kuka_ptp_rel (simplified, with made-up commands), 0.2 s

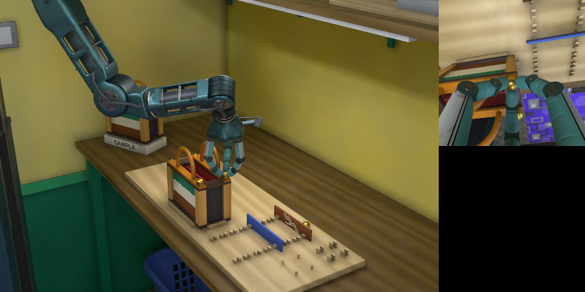R joints 20 23 80 41 -103 94, 501 -81 171, 0 0 -100, -26 -97 0, 13, tips 0 -14 152, 13 7 152, -14 8 153. Torso joints 823. Base. Camera 332 -1420 813, 10 91 -39, 99 -12 -1

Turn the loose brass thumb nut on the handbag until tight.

PTP_REL {A1 -0.77, A2 -4.80, A3 7.12, A4 -4.99, A5 13.44, A6 20.99}
